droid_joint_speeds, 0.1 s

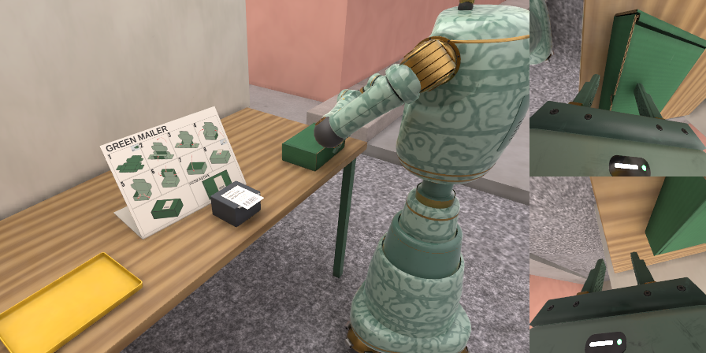R joints 16 39 -35 110 36 -67 57, 494 -224 99, 66 16 -73, -14 99 9, 45. L joints 49 16 -80 99 61 -108 25, 417 20 74, 35 0 -94, 93 3 35, 62. Torso joints 409. Base. Camera -225 1222 764, 53 -66 -53, -79 -62 -2

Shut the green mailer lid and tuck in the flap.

[0.00, 0.00, 0.00, 0.01, 0.00, 0.00, 0.00, 0.59, 0.04, 0.03, 0.06, 0.21, 0.19, -0.28, 0.17, 0.44, 0.000, 0.000, 0.000, 0.00]
